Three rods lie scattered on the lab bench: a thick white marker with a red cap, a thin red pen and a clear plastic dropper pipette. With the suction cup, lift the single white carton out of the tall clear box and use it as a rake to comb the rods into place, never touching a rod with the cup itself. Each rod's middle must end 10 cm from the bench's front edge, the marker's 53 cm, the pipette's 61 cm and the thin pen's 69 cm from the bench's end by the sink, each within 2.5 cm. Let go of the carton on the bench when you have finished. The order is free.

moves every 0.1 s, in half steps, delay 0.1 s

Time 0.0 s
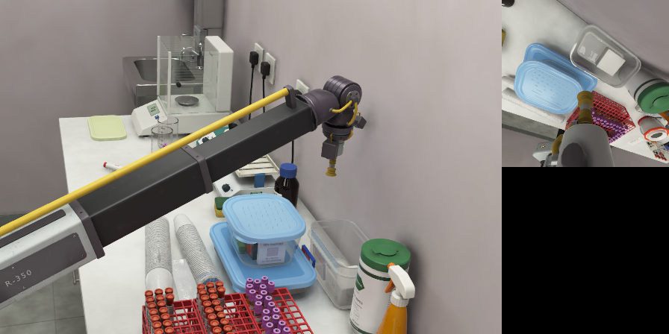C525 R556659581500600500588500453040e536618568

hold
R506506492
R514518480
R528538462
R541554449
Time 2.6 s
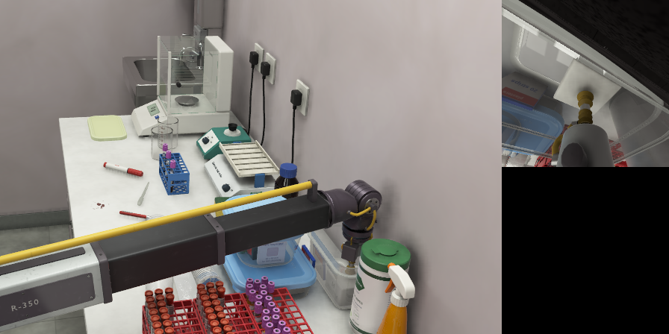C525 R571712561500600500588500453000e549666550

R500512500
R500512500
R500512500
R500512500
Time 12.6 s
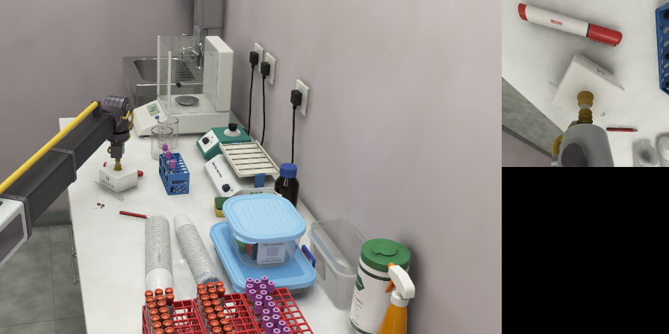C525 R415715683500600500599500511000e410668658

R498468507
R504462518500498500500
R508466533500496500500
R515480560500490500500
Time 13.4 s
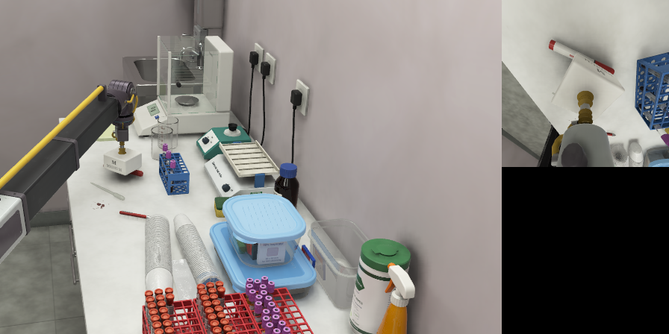C525 R417708702500600500595500530000e413662681

R516504585502488500500
R513502561502490500500
R507500539500492500500
R505500519
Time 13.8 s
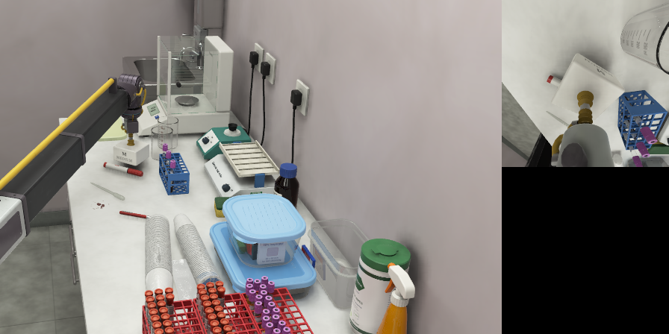C525 R420709718500600500593500538000e415662694

R502500508
hold
hold
R500514498
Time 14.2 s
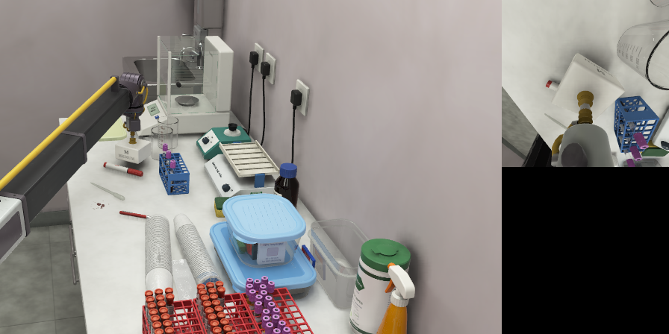C525 R420709720500600500592500539000e415662695

R500528498
R498532490
R495522481500506500500
R494510465500524500500
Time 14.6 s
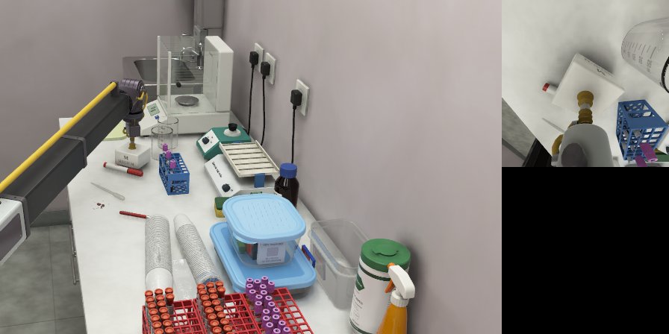C525 R420714718500600500593500537000e415667693

R493502454500540500500
R491500447500552500500
R487498446500556500500
R484500450500552500500
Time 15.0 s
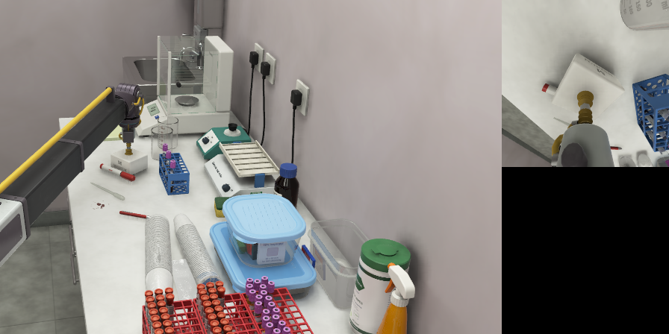C525 R418714708500600500600500505000e413668683

R480500458500540500500
R473500472500512500500
R465500482500484500500
R466498488500472500500
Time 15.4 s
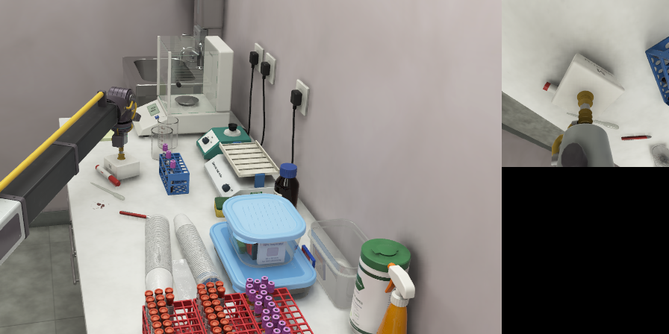C525 R413714701500600500600500494000e408668676

R475496490500474500500
R488482495
R500468500500494502500
R511464493500496502500
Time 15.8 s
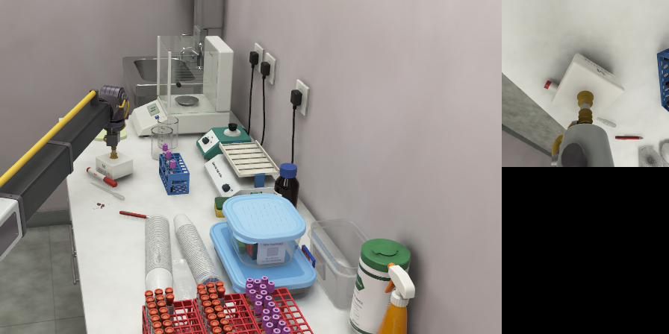C525 R410711700500600500600500505000e405665675

R517468477500492500500
R530482452500486500500
R543494430500480500500
R552502416500476500500
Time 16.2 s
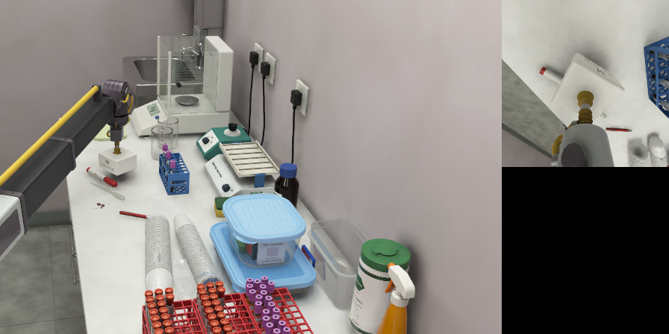C525 R416707691500600500599500515000e411661666

R553502411500474498500
R556504406500474498500
R554504409500474500500
R552504409498474500500
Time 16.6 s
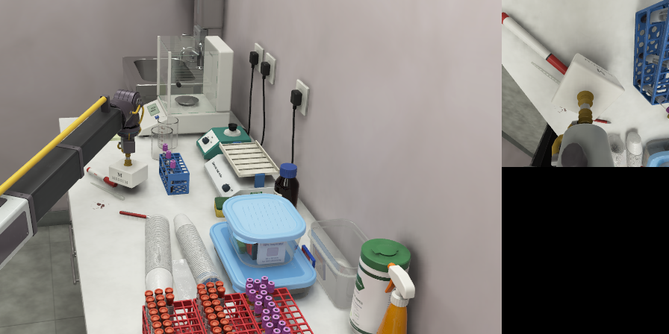C525 R427708672500600500595500533000e420662648

R551502412498474500500
R550502416500478500500
R544502426500480500500
R531502447500484500500
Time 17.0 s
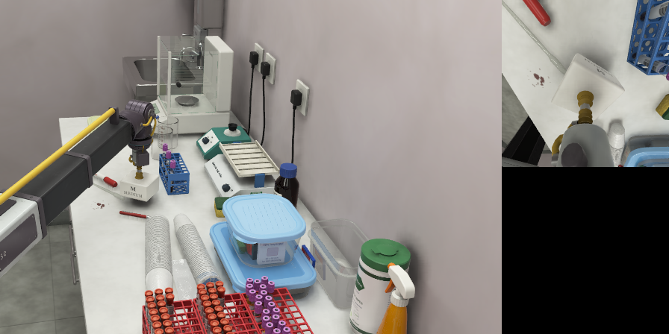C525 R437708655500600500588500548000e429663632

R522502464500490500500
R510500483500496500500
hold
hold
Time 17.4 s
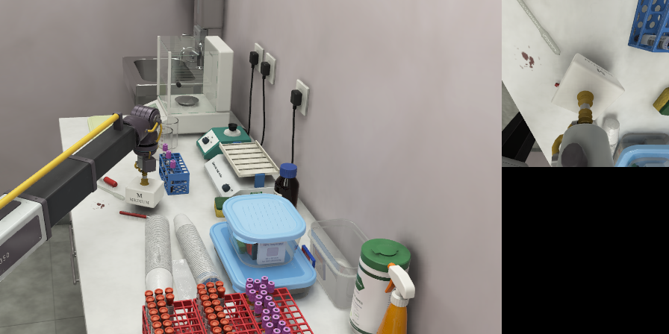C525 R440709651500600500585500552000e431663627

hold
hold
R492506502
R484514504
R486526503500498500500
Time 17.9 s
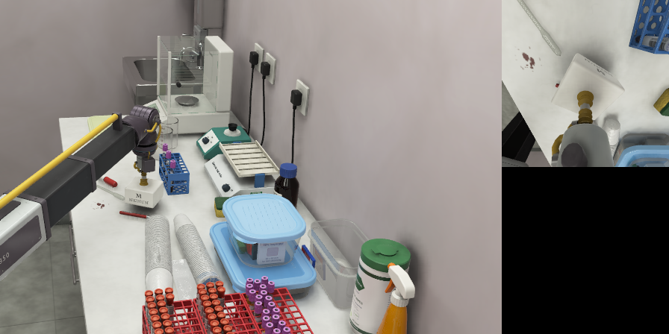C525 R439709651500600500586500552000e431663628

R493532498500500500500
R499524486500508500500
R501510477500518500500
R506502474500532500500
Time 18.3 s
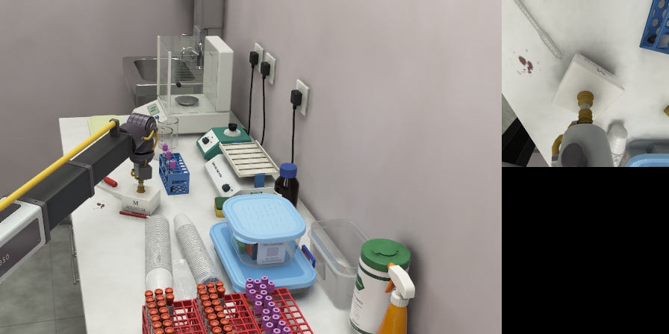C525 R437715649500600500588500547000e429668625

R508500475500544500500
R508500475500550500500
R506500474500550500500
R506500474500550500500
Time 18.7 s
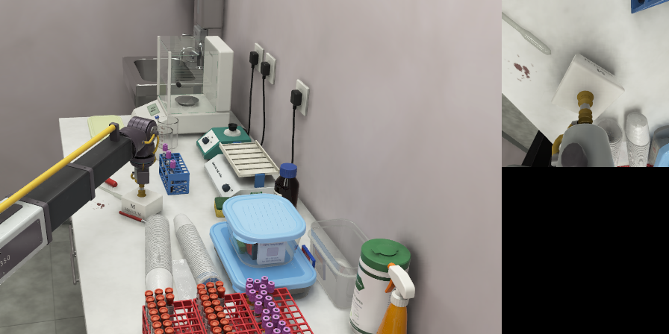C525 R439715644500600500599500516000e430668620

R504498472500550500500
R500498473500550500500
R498500474500550500500
R494500475500548500500
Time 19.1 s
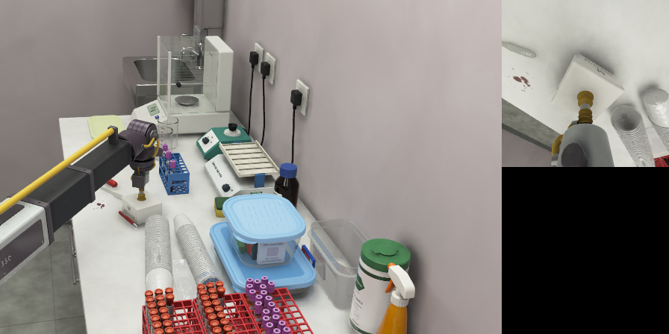C525 R439715639500600500599500485000e430668616

R492500475498548500500
R490498476498550500500
R488498476500550500500
R486500477500550500500
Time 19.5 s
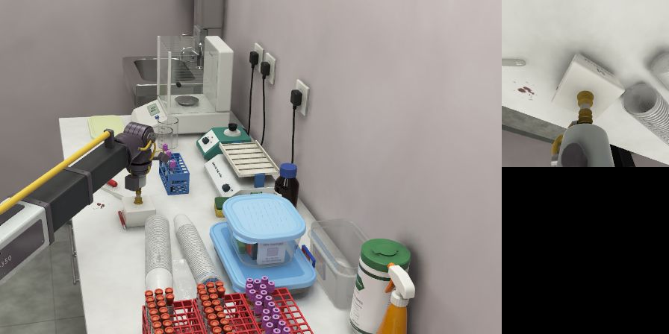C525 R438715634500600500588500452000e429668611

R485500479500550500500
R483500479500550500500
R479498480500550500500
R477498483500552500500
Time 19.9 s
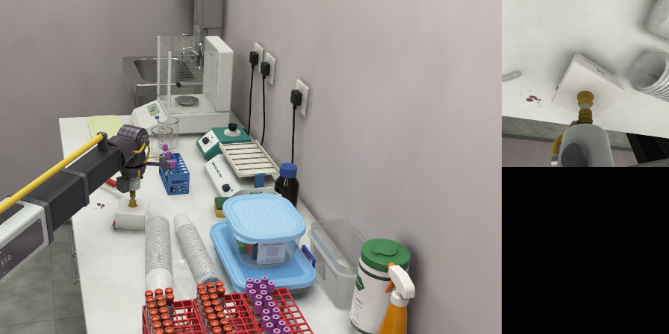C525 R434715629500600500562500422000e425668605

R478500487500552500500
R477500489500550500500
R475500490500550500500
R475500492500550500500
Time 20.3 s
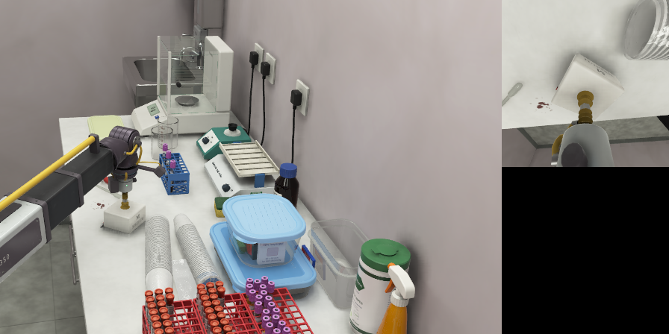C525 R429715626500600500530500405000e420669603

R474500494500550500500
R475500498500550500500
R473498498500550500500
R473498500500548500500
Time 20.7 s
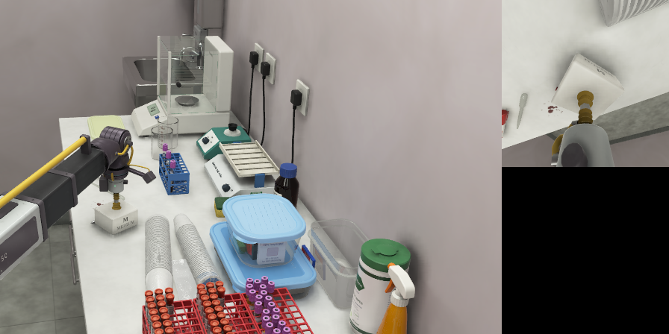C525 R424715625500600500495500400000e416669602

R474500504500548500500
R475500506500550500500
R475500508500550502500
R476498510500550502500
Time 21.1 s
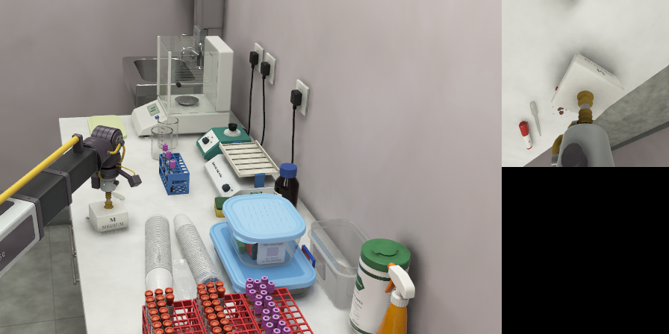C525 R418715626500600500461500408000e411669602

R477500514500550500500
R479500515498550500500
R479500517500550500500
R484500520500546500500
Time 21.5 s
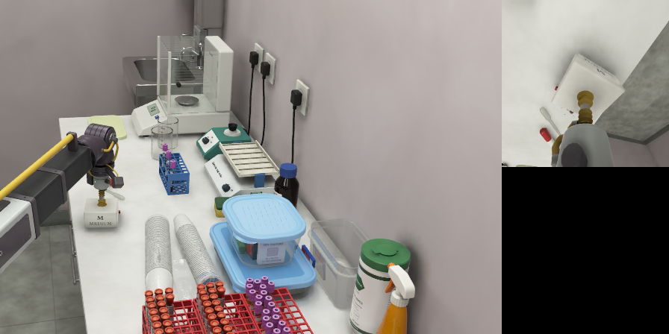C525 R414715629500600500431500427000e407669605

R487500524500538500500
R494500536500530500500
R501498545500520500500
R504498542500514500500
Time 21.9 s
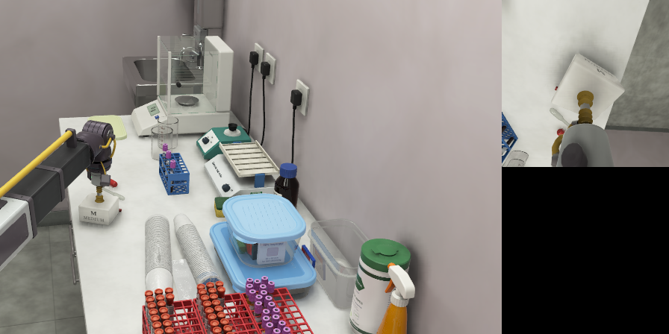C525 R412715635500600500418500443000e406669609

R505500528500510500500
R503500495
R501500469
R503498454
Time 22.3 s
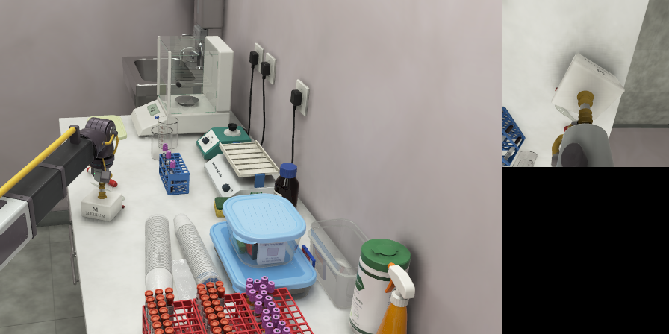C525 R413715637500600500415500448000e407669613

R507498459
R505500476
R500500492
hold
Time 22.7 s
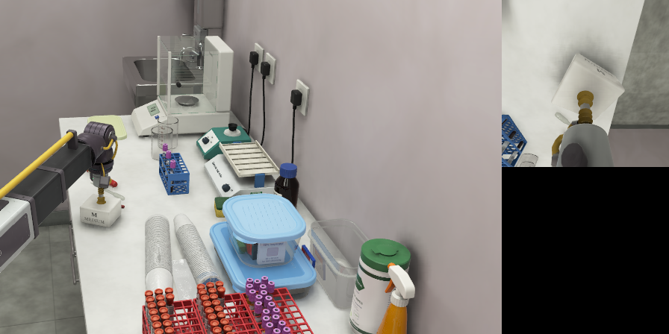C525 R414715631500600500415500448000e407669607

hold
R500502500
R500504500
hold
R500502500500500500530
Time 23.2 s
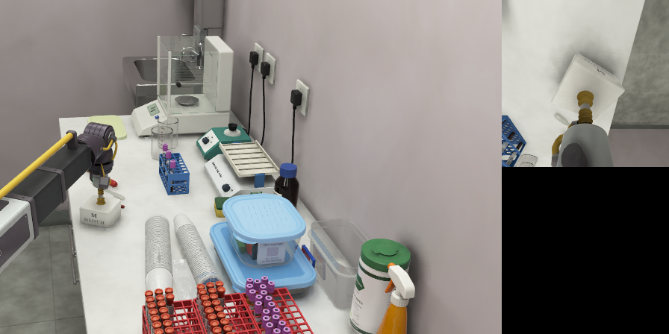C525 R414715631500600500415500448000e407669607

R500500500
hold
hold
hold
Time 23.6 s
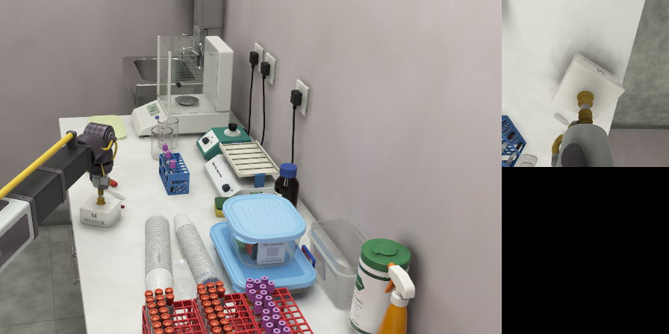C525 R414715631500600500415500448040e407669607

hold
R500496500
R500482500
R500462500
R499436496
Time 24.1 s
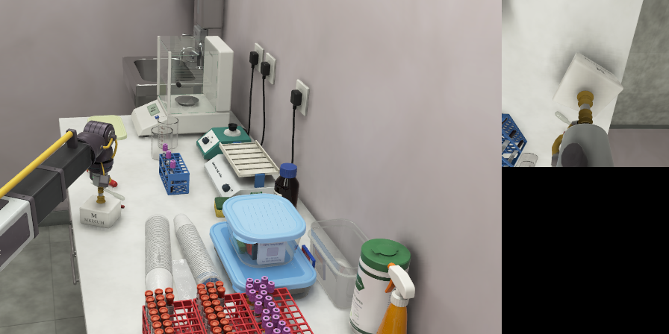C525 R414712631500600500415500448040e407666607

R498416492
R495404481
R493402469
R489412462
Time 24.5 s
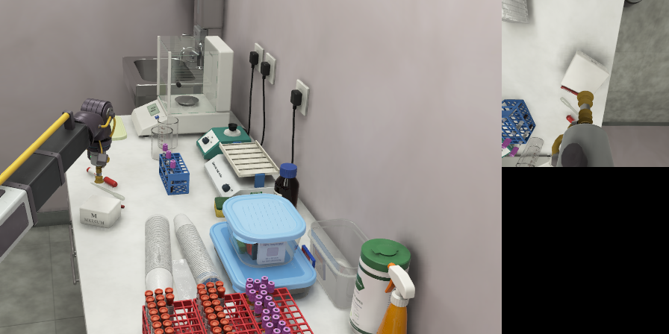C525 R413694628500600500415500448040e406650604

R488424460
R490446467
R494464477
R497482488
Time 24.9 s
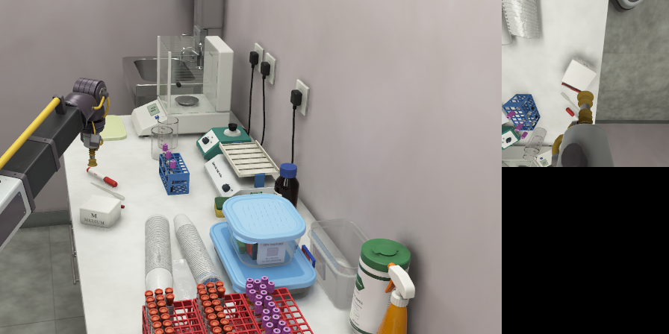C525 R411681621500600500415500448040e404640598

hold
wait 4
R500502500
hold
hold
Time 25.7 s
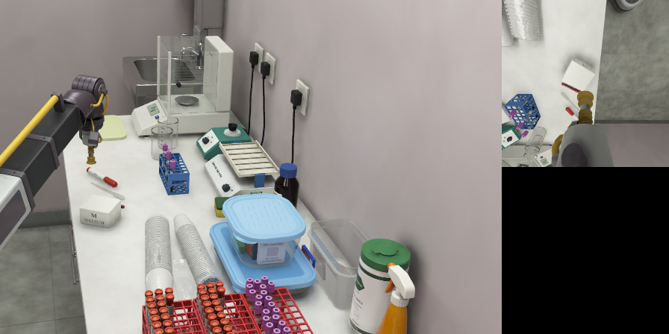C525 R411681620500600500415500448040e404639597

hold
hold
hold
hold
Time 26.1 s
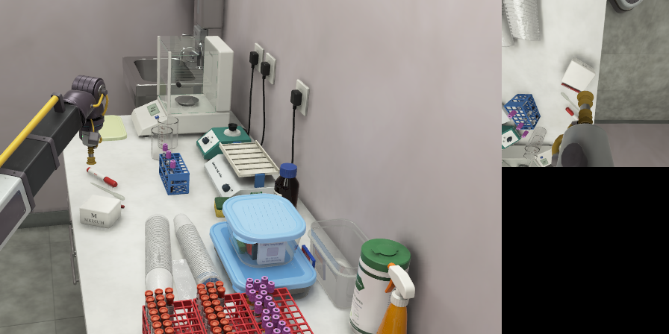C525 R411681620500600500415500448040e404639597

hold
hold
hold
hold
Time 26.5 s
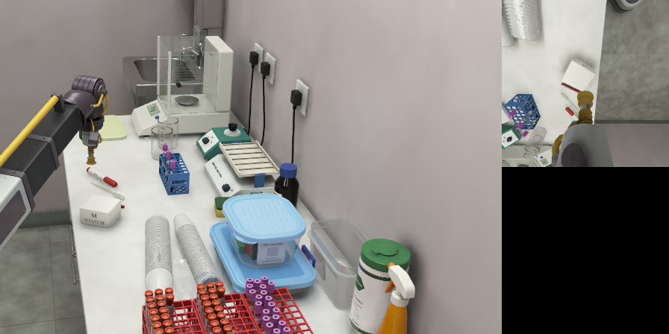C525 R411681620500600500415500448040e404639597

done
